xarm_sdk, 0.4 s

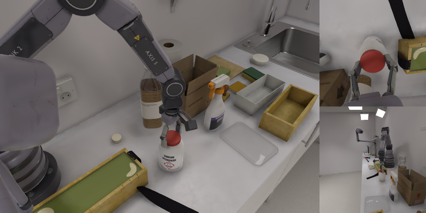R 385 -246 130, 1 -1 -100, -99 -10 0, 55. Camera 35 -593 678, 50 57 -66, 74 -67 -1
arm.set_servo_cartesian([384.8, -245.9, 129.7, -179.7, -0.5, -84.0])
arm.set_gripper_position(507)

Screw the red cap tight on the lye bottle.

arm.set_servo_cartesian([384.9, -245.9, 119.8, -179.7, -0.5, -84.1])
arm.set_gripper_position(357)
